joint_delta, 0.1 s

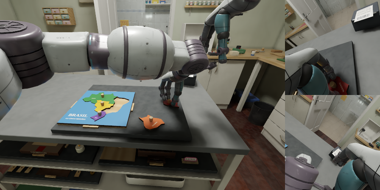R joints 137 56 -65 109 -103 97 -131, 724 -261 279, 0 0 -100, 100 0 0, 119, tips 21 -14 152, 30 130 154, 6 130 155. L joints 140 9 -98 91 67 -91 101, 792 -157 52, 0 0 -100, -94 -34 0, 33, tips 21 -31 153, 30 -84 155, 6 -84 154. Torso joints 279. Camera 269 -4 374, 87 -4 -49, -4 -100 0

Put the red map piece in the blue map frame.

L500500500500500500500494t500494500i501503500m499503500
